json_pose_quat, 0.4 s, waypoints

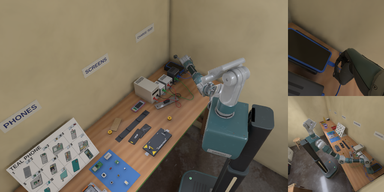R 350 -765 39, 10 4 -99, -37 -93 -7, 0, tips 15 39 106, 19 53 109, 6 45 63, -10 43 57, -22 41 51. Base. Camera 124 632 1226, 29 -63 -72, -93 -35 -7
{"arm": {"position": [0.350, -0.765, 0.039], "rotation": [0.028, -0.980, 0.190, -0.044], "gripper": 0.000, "thumb": [0.015, 0.039, 0.106], "index": [0.019, 0.053, 0.109], "middle": [0.006, 0.045, 0.063], "ring": [-0.010, 0.043, 0.057], "little": [-0.022, 0.041, 0.051]}, "base": [0.000, 0.000, 0.000]}

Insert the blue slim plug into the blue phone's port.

{"arm": {"position": [0.350, -0.767, 0.040], "rotation": [0.027, -0.981, 0.188, -0.048], "thumb": [0.021, 0.059, 0.092], "index": [0.024, 0.033, 0.092], "middle": [0.006, 0.044, 0.064], "ring": [-0.010, 0.043, 0.056], "little": [-0.021, 0.042, 0.051]}, "base": [0.000, 0.000, 0.002]}
